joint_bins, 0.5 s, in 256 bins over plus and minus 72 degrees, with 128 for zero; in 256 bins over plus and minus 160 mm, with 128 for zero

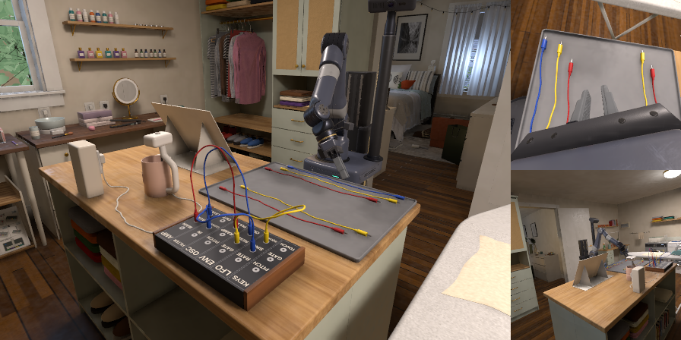R joints -19 31 95 46 46 56, 471 267 100, 8 58 -81, 91 29 30, 23. Torso joints 459. Base. Camera 1377 697 470, -69 -63 -34, -67 74 -1

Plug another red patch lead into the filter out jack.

118 140 144 182 122 118 52 128 128 128 128
